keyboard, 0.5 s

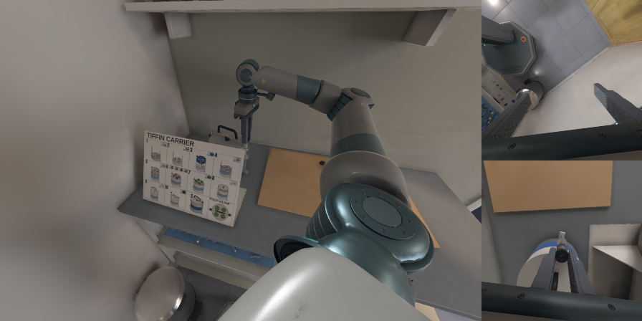R 25 392 588, 0 100 0, -46 0 -89, 25. L -497 267 -369, 0 100 0, -71 0 -70, 128. Base. Head -45 41. Camera 1460, 0 66 75, 100 0 0

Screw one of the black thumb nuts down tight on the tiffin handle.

R> e28 x1
